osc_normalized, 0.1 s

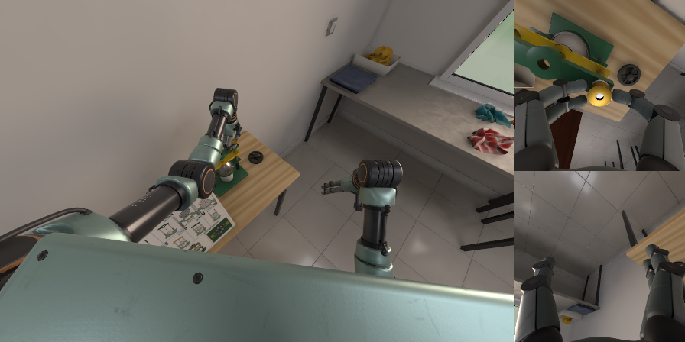R 436 -284 263, 27 -11 -96, 1 99 -11, 126, tips 0 -75 146, 12 74 147, -12 74 147. L 639 179 232, 0 0 -100, 96 -30 0, 31, tips 0 25 129, 12 -24 131, -12 -24 130. Base. Camera 123 8 842, 53 6 -85, 12 -99 0

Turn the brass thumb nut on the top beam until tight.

[0.000, 0.000, 0.000, 0.000, 0.000, 0.000, -1.00, 0.000, 0.000, 0.000, 0.000, 0.000, 0.000, 0.000, 0.000, 0.000, 0.000, 0.000, 0.000, 0.000, 0.001, -0.020, 0.60, 0.000, 0.010, 0.000, 0.000, 0.011, 0.001, 0.000, 0.011, 0.000, 0.000, 0.000, 0.000]
